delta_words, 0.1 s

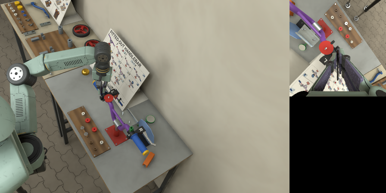R -75 1001 816, -1 100 0, -99 -1 11, 4. Base. Camera 1263, 11 78 62, 99 -14 0

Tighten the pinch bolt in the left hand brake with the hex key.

R left 3 ccw 29 close 4 B500500500
